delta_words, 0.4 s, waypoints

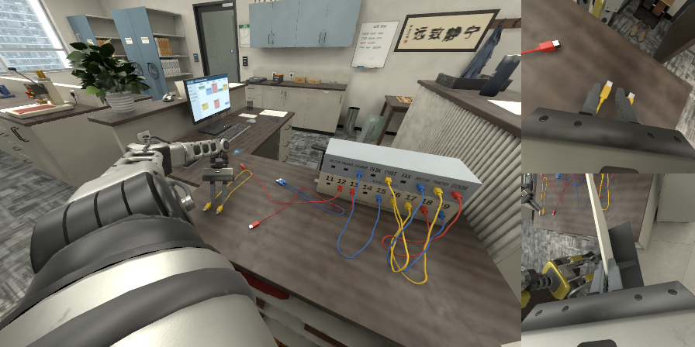R 523 174 -117, -30 81 50, 94 35 0, 4. L -158 457 475, 0 77 -64, -100 0 0, 28. Base. Head 55 35. Camera 502, 0 57 82, 100 0 0

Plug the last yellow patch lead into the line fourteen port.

R up 2 tipaway 0 close 4 L right 2 down 27 near 1 ccw 1 B500500500
